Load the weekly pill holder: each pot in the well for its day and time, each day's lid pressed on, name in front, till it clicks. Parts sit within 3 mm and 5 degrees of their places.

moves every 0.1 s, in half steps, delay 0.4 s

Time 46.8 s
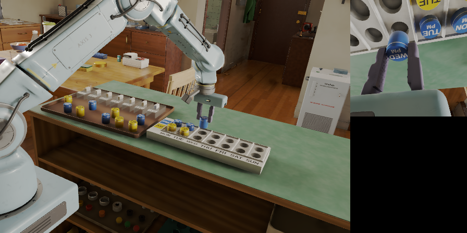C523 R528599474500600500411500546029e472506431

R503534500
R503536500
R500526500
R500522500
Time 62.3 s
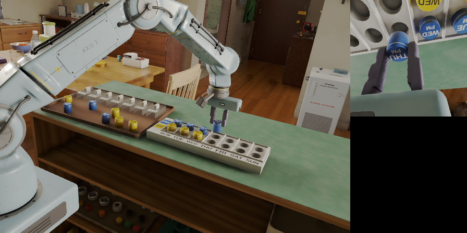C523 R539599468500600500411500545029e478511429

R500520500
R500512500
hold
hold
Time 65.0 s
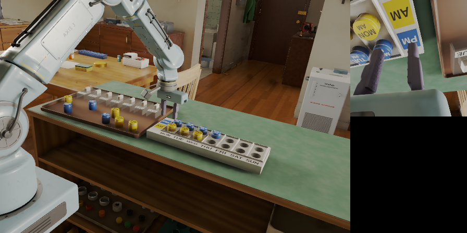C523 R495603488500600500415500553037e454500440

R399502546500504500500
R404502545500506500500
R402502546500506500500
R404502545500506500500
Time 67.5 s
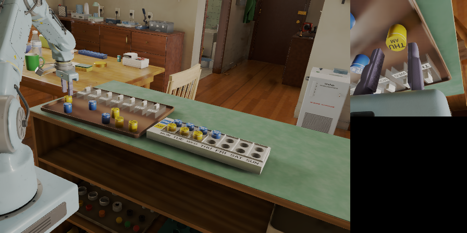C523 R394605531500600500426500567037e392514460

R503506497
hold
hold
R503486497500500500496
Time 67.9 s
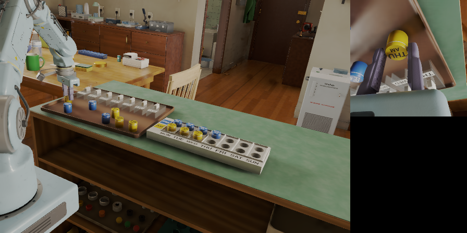C523 R395611531500600500427500568030e393516462

R510468494500498500500
R537450481500496500500
R563448466500496500500
R582456457500496500500
R590472451500494500500
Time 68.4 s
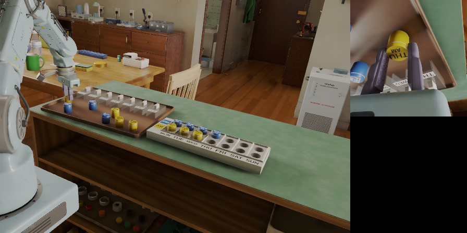C523 R395611531500600500427500568029e393516462

R594486450500494500500
R597492447500496500500
R594498450499496498500
R594500450499494498500
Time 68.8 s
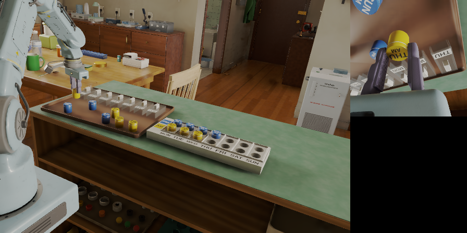C523 R405600526500600500425500566029e400505456

R596498448500494500500
R596500448500496500500
R596500448500496500500
R594500450500494500500
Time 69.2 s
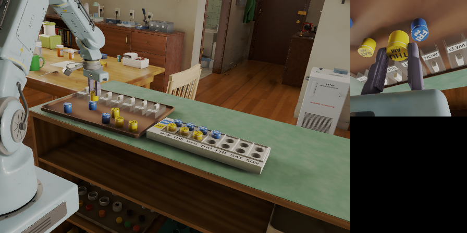C523 R428598513500600500422500563029e412498450

R597500447499496498500
R596500448499496498500
R594500450500494500500
R596500448500494500500
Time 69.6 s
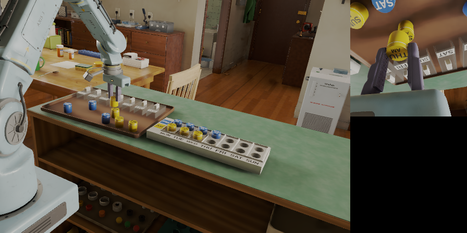C523 R449598503500600500419500559029e424494445

R596500448500496500500
R597500450499496498500
R594500450499494498500
R594500450500494500500
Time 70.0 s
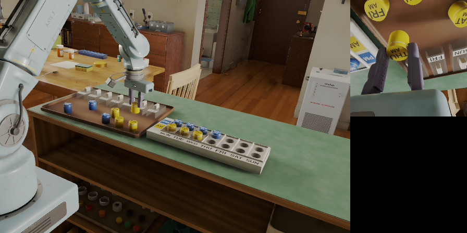C523 R471598491500600500417500556029e437493440

R596498448500496500500
R596500448500496500500e552516481
R596500448500496500500
R594500450502494499500
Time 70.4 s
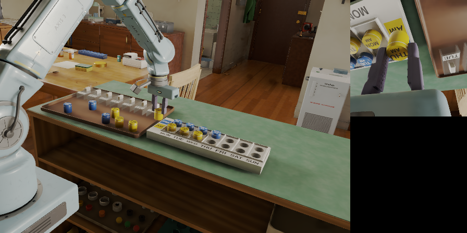C523 R492598480500600500415500553029e449494436

R591500449
R588502452500496500500
R566506463
R538510480499498498500
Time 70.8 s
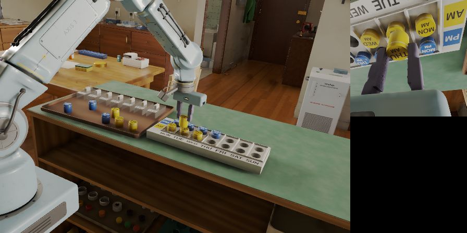C523 R514597469500600500413500550029e462497431

R518508490
hold
hold
hold
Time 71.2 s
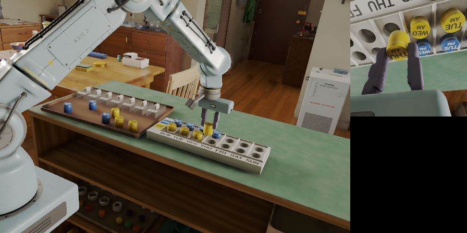C523 R532598460499600500412499547029e473503426

R500516503
R500532503
R498536501
R499528498
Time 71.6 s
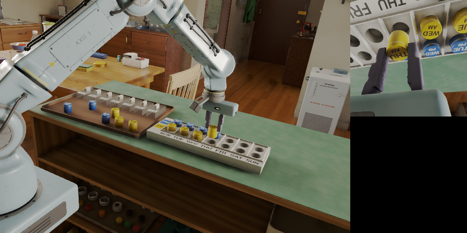C523 R534599458500600500411500546029e474504425

R500522500
R501522502
hold
R500502500
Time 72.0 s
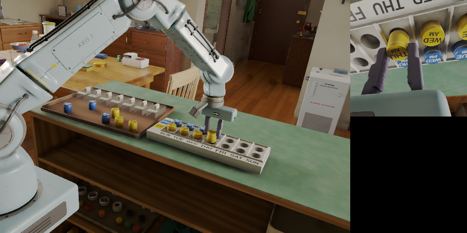C523 R534604459500600500411500546029e476506427

hold
hold
R500502500501500502510
R500502500501500502508
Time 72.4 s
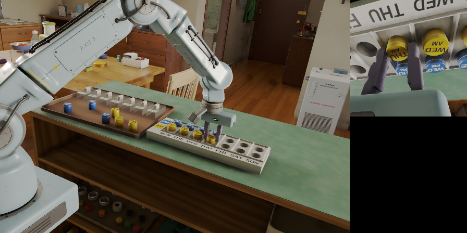C523 R534608459500600500411501546029e477508427

hold
hold
hold
hold
R498484501500498500500
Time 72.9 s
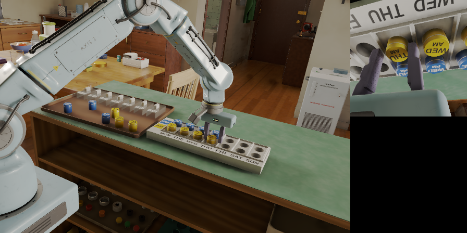C523 R534609459500600500411500546037e478508427

R491470505
R463468522500494500500
R434476537500490500500
R416486547500488500500
R410496549500488500500
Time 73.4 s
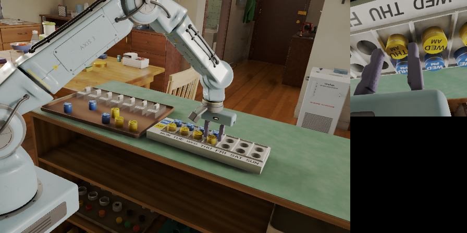C523 R534606459500600500411500546037e477508427

R407504552500488500500
R410504549500488500500
R410502549500486500500
R407502552500486500500
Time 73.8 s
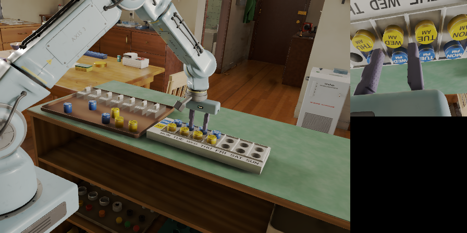C523 R519602467500600500408500539037e469501429

R407504552498486501500
R409504551498486501500
R409502551500486500500
R409502551500488500500
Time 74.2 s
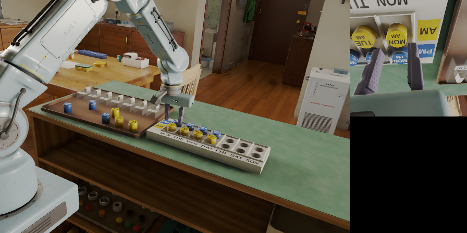C523 R499602478500600500404500530037e458497434

R409502551500488500500
R412502551500486500500
R409502551500486500500e447506528
R407504552500486500500e446508529
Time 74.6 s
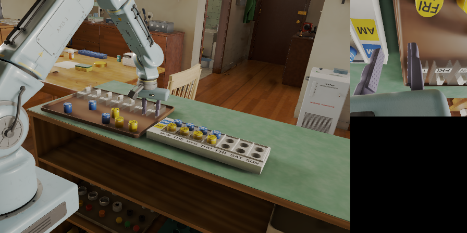C523 R478603489500600500402500519037e447496439

R409504551501488502500
R407502552501488502500
R410504549500486500500
R407504552500486500500
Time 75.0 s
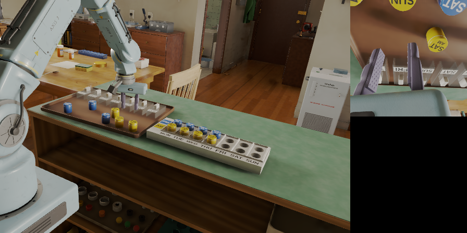C523 R458604499500600500400500509037e436496445

R413502550500488500500
R418502546500488500500
R437502534500490500500
R460502521500492500500
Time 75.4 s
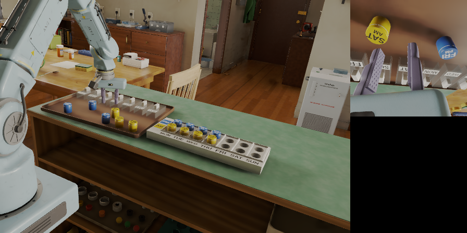C523 R437604510500600500400500499037e425499450

R482500510
hold
R500500500
hold
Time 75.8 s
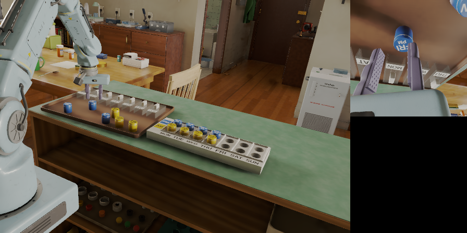C523 R422605518500600500400500491037e416503455

R500502500
R503514500
R504528502
R504530502
R503522500500502500489
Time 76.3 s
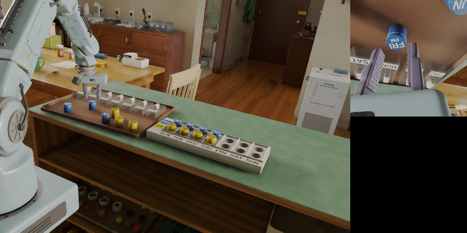C523 R420605520500600500401500490037e415504456

R504512499
hold
R503502500
hold
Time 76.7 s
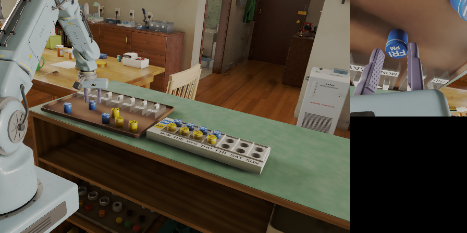C523 R420610520500600500401500490037e416506458

R503502500500500500496
hold
hold
R500502500
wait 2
R503486500500502500500
R510468496500504500500
R534450484500508500500
R560446471500510500500
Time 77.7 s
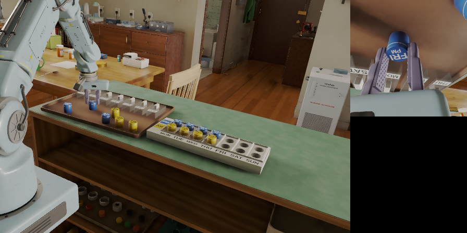C523 R421611520500600500400500491029e416507458

R581456461500512500500
R591472458500512500500
R594486455500512500500
R596492455500510500500
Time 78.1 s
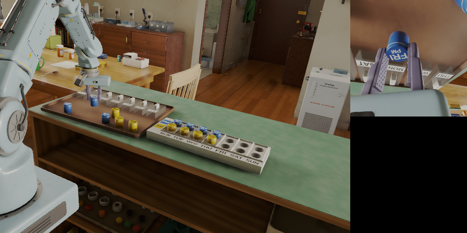C523 R424605518500600500400500494029e417503455

R596496455500512500500
R598500454500512500500
R596500455500510500500
R596500455500512500500
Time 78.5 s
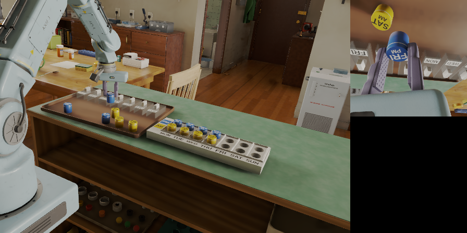C523 R444598510500600500400500503029e427497448

R596500455500512500500
R596500455500512500500
R596500455500512500500e543510486
R596500455499512498500
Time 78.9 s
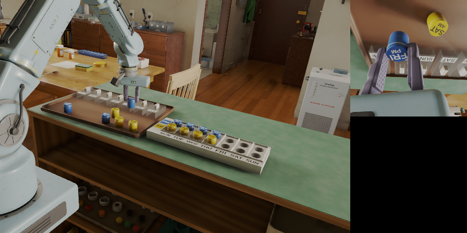C523 R465597500500600500401500511029e438495443

R596500455499512498500
R596500455500510500500
R598500454500512500500
R596500455500512500500
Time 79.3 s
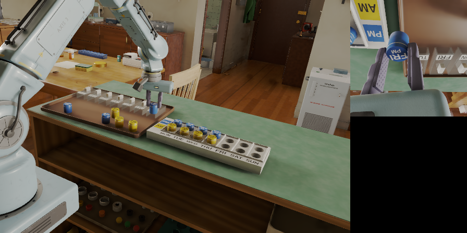C523 R486597491500600500402499521029e448496439

R594500455500510500500
R594500455500512500500
R596500455502512499500
R595500457502512499500
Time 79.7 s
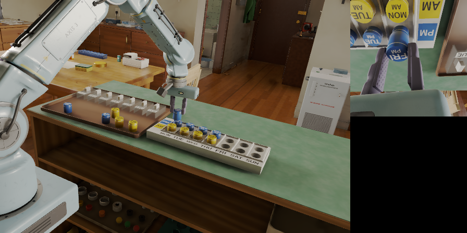C523 R505597482500600500404500528029e460500435

R595502454500512500500
R586502459500510500500
R566506469499508498500
R539510481499506498500
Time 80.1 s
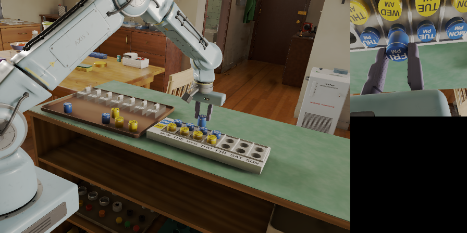C523 R529597472500600500407500537029e471506431

R516508494
hold
hold
hold
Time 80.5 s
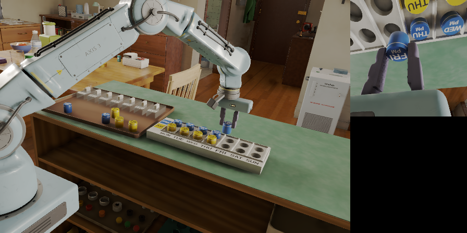C523 R548598463500600500411500545029e482514428

R502516499
R503532500
R503536500
R500528500
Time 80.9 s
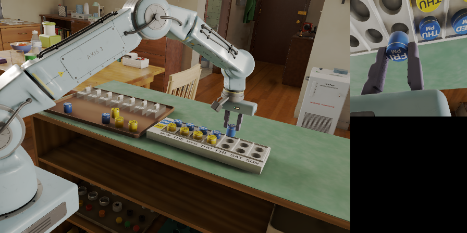C523 R550599463500600500411500546029e484516427

R500524500
R500520500
R500512500
hold
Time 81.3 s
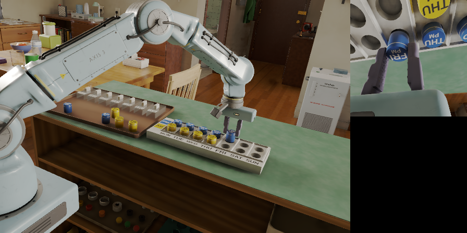C523 R550605463500600500411500546029e485519428

hold
hold
R500500500501500502510
R500500500501500502508
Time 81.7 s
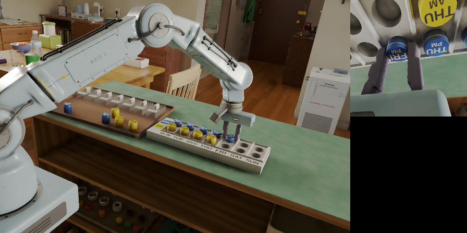C523 R550608463500600500411500546029e486521429

hold
hold
hold
hold
R497484500
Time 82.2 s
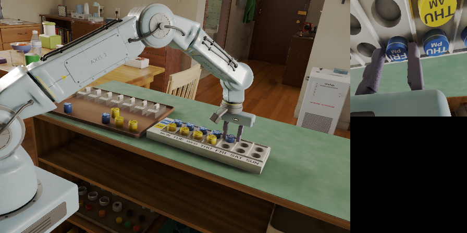C523 R550608463500600500411500546037e486521428

R487470503
R455468513499502498500
R423474522
R403486523500504500500
R396494524
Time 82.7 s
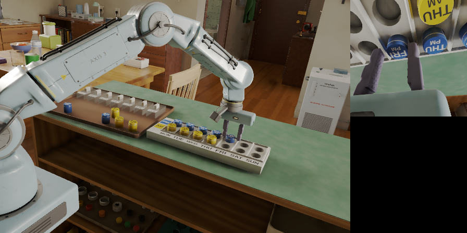C523 R550606463500600500411499546037e486520428

R398500526500504500500
R398500526500504500500
R398500526500504500500
R395500526498504501500e436468518
